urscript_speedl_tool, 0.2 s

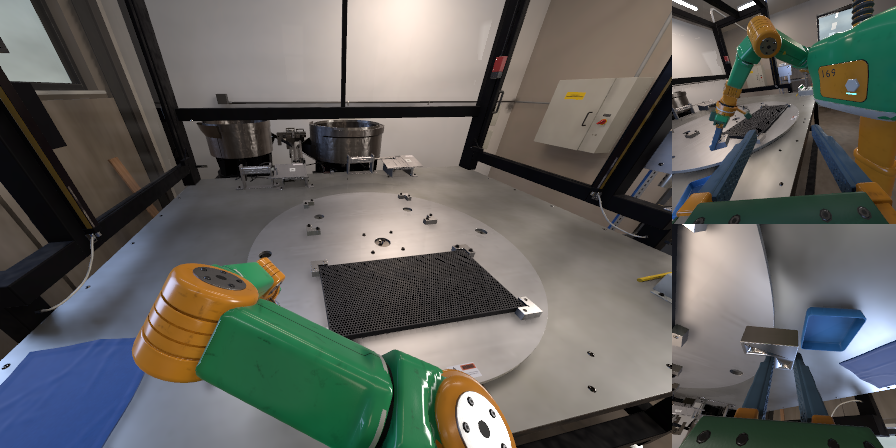R -204 472 380, -36 84 40, -73 2 -68, 25. L -272 334 7, 87 7 49, 48 6 -87, 80. Camera 1482, 0 51 86, 100 0 0

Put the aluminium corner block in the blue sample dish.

speedl(in_tool([-0.077, 0.224, 0.118, -0.21, 0.00, -0.38]), a=5) # right
rq_move(254) # right
speedl(in_tool([0.000, -0.001, -0.001, 0.00, 0.00, 0.00]), a=5) # left
rq_move(0) # left
